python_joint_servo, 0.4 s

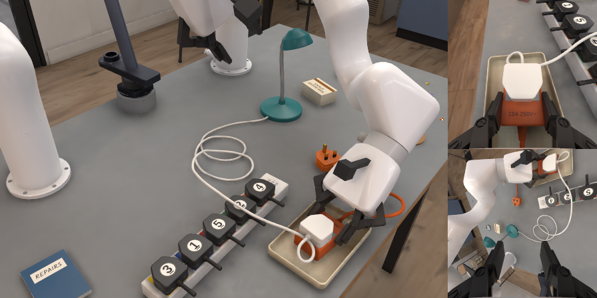R joints 73 -46 -41 137 -16 53 60, 410 -130 344, 20 48 -85, -26 -81 -52, 56. L joints 30 54 -7 80 72 58 -122, 604 -93 34, -15 -76 -63, -98 19 0, 54. Camera 763 -607 593, -48 62 -62, 79 62 1
right.servo_j([1.282, -0.809, -0.720, 2.397, -0.271, 0.925, 1.049])
right.gripper.move(0.056)
left.servo_j([0.532, 0.941, -0.126, 1.390, 1.259, 1.020, -2.131])
left.gripper.move(0.054)

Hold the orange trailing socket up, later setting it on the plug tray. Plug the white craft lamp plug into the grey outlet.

left.servo_j([0.532, 0.941, -0.126, 1.393, 1.259, 1.021, -2.128])
left.gripper.move(0.069)
